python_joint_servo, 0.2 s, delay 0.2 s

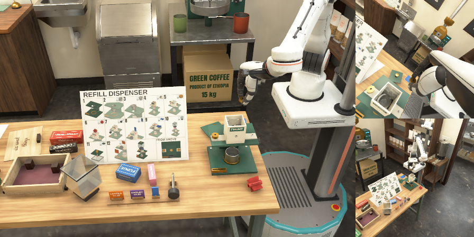R joints -55 13 97 -77 124 97, 431 273 262, 12 -11 -99, 17 -98 13, 8, tips 21 45 177, 22 86 178, 9 64 89, -14 61 79, -31 59 72. Torso joints 531. Base. Camera 705 1273 940, -2 -80 -61, -100 5 -3
arm.servo_j([-0.965, 0.235, 1.690, -1.347, 2.166, 1.696])
arm.gripper.move(0.008)
arm.move_thumb(0.021, 0.045, 0.177)
arm.move_index(0.022, 0.086, 0.178)
arm.move_middle(0.009, 0.064, 0.089)
arm.move_ring(-0.014, 0.061, 0.079)
arm.move_little(-0.031, 0.059, 0.072)
torso.move(0.531)
base.move(0.000, 0.000, 0.000)

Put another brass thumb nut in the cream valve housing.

arm.servo_j([-1.003, 0.339, 1.620, -1.177, 2.187, 1.801])
arm.gripper.move(0.000)
arm.move_thumb(0.022, 0.059, 0.173)
arm.move_index(0.024, 0.073, 0.174)
arm.move_little(-0.030, 0.059, 0.073)
